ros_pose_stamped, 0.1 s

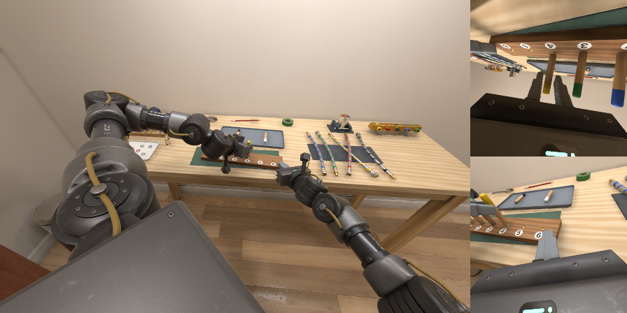R 593 354 33, 45 83 -33, 88 -47 0, 0. L 520 482 81, 82 16 -55, -20 98 0, 23. Camera 103 64 535, 49 58 -65, 76 -64 0
right_pose: {position: {x: 0.5926, y: 0.3537, z: 0.0333}, orientation: {x: -0.700, y: -0.417, z: -0.497, w: 0.298}}
right_gripper: {position: 0.0000}
left_pose: {position: {x: 0.5205, y: 0.4820, z: 0.0815}, orientation: {x: -0.086, y: 0.877, z: 0.047, w: 0.470}}
left_gripper: {position: 0.0228}

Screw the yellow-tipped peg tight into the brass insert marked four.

right_pose: {position: {x: 0.5937, y: 0.3526, z: 0.0262}, orientation: {x: -0.705, y: -0.419, z: -0.491, w: 0.294}}
left_pose: {position: {x: 0.5226, y: 0.4823, z: 0.0808}, orientation: {x: -0.088, y: 0.892, z: 0.043, w: 0.441}}
left_gripper: {position: 0.0222}
